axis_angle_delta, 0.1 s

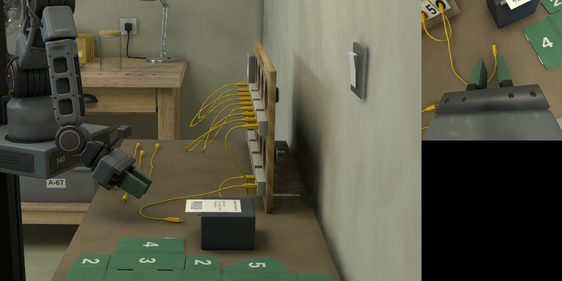R 508 -187 76, 84 16 -52, 18 -98 -3, 23. Base. Camera 1282 -1488 568, -41 88 -25, 91 42 1

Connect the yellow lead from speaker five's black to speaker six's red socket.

position: 0.9 0.1 -0.8; rotation: -0.99 0.07 -0.10 1.0
base: 0.0 0.0 0.0
